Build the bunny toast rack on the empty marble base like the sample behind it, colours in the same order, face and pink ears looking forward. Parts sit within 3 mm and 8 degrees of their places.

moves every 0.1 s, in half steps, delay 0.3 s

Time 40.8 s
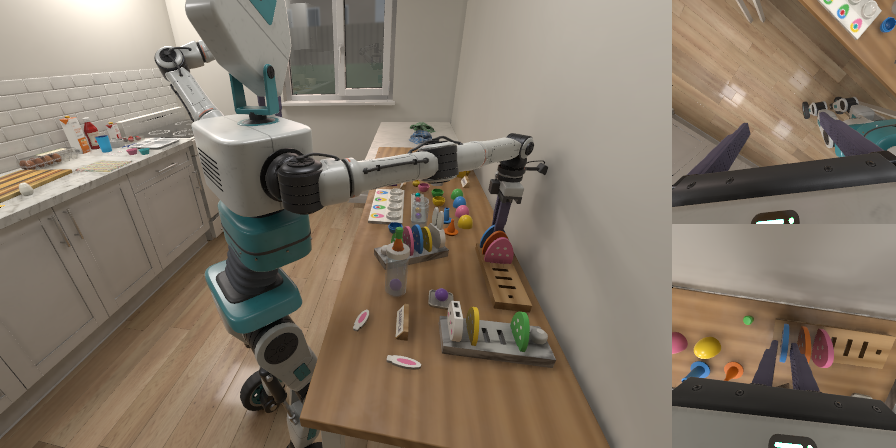C529 R621630458500600500479500402023e557559420 L439557560500600500557500418128e372507529

hold
R500486500
R500466500
R500444500
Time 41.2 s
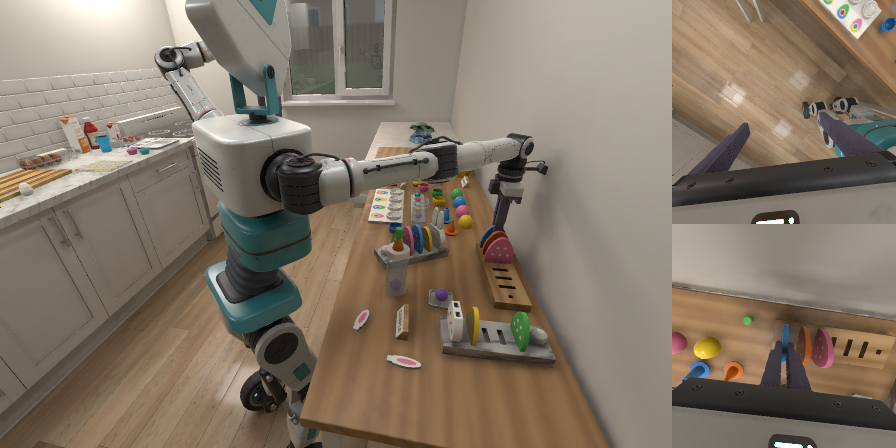C529 R621630458500600500479500402009e557559420 L439557560500600500557500418128e372507529

R500424500
R498410494500504500500
R492404486500508500500
R486422471500514500500
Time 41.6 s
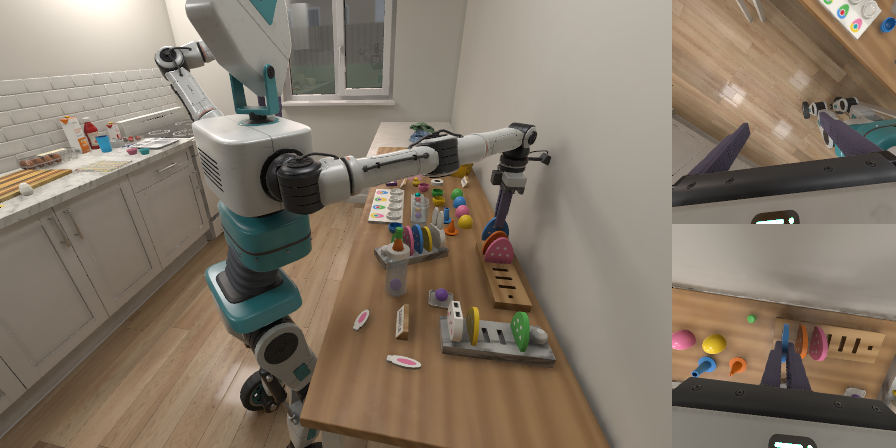C529 R621616458500600500478500402009e556553421 L439557560500600500557500418128e372507529

R480450458501520502500
R477468451501524502500e508462407
R475482446501528502500
R469494437501532502500
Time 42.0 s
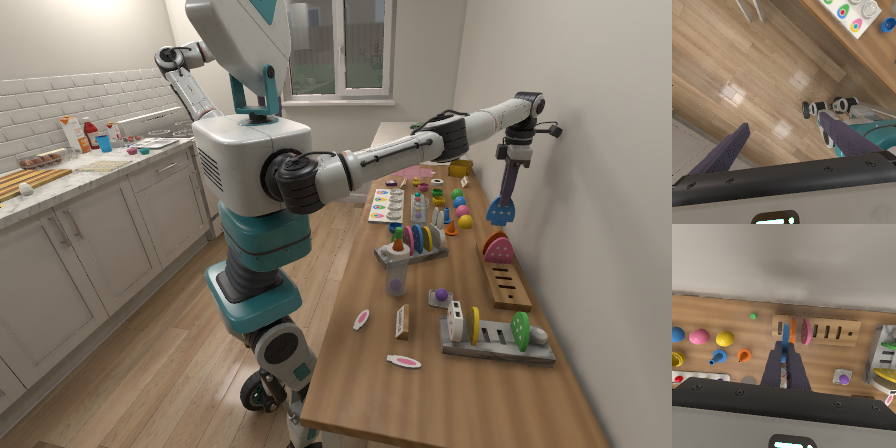C529 R619602452500600500468500405009e558543408 L439557560500600500557500418128e372507529

R465506432501534502500
R465512432501536502500
R466514434498536501500
R466512434498534501500
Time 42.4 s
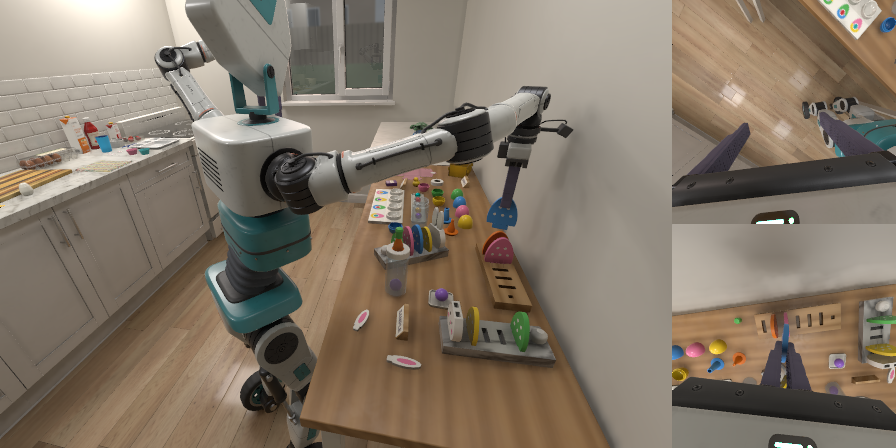C529 R612600439500600501446501416009e559538386 L439557560500600500557500418128e372507529

R467514432501534502500
R468514431501536502500
R467514433499536503500e474512435
R467514433499534503500e471512436
